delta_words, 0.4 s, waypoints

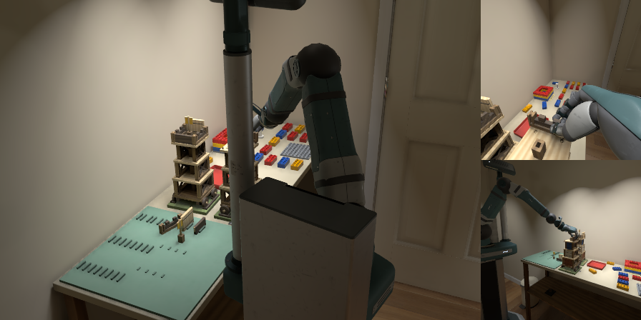R 10 644 1523, -58 75 32, 46 -3 89, 3, tips 15 37 124, 21 55 126, 4 55 126. Base. Camera 931, -1 44 90, 100 3 0

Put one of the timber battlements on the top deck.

R down 10 tipaway 0 close 3t501511497i500493497m501496498 B500500500
